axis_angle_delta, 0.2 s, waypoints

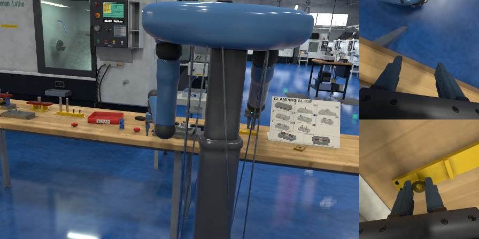R 612 -381 51, 0 -1 -100, 51 86 -1, 25. L 390 270 61, 0 0 -100, 0 100 0, 62. Base. Camera -1220 272 600, 96 -9 -27, -8 -100 5

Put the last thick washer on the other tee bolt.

right position: 0.0 0.0 1.7; gripper: 1.5
left position: 0.0 0.0 1.7
base: 0.0 0.0 0.0
